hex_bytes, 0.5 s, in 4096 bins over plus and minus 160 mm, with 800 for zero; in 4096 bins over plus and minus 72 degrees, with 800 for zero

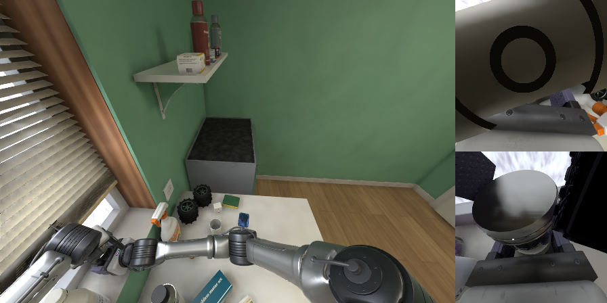R -429 621 199, -93 36 3, 3 0 100, 60. L -432 538 202, -42 87 27, 54 0 84, 70. Base. Camera 807, 0 60 80, 100 0 0

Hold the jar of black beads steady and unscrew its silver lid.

8008008008008008007828017FB8008147EE7E774B800800800
